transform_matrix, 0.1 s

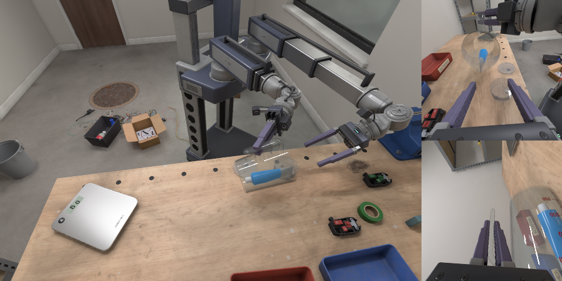R 438 -575 1105, 6 -100 -6, 32 8 -95, 9. L 564 -410 1011, -59 -66 -45, -74 67 0, 70. Camera 560 -920 1519, -43 52 -74, 79 61 -3
right matrix: -0.946 0.317 0.061 0.438 -0.039 0.075 -0.996 -0.575 -0.321 -0.945 -0.059 1.105; gripper: 0.009
left matrix: -0.307 -0.743 -0.595 0.564 -0.335 0.669 -0.663 -0.410 0.891 -0.005 -0.454 1.011; gripper: 0.070

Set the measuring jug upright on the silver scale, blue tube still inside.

right matrix: -0.942 0.329 0.062 0.437 -0.039 0.075 -0.996 -0.577 -0.332 -0.941 -0.058 1.103; gripper: 0.000
left matrix: -0.307 -0.742 -0.595 0.566 -0.335 0.670 -0.663 -0.408 0.891 -0.005 -0.454 1.010; gripper: 0.080
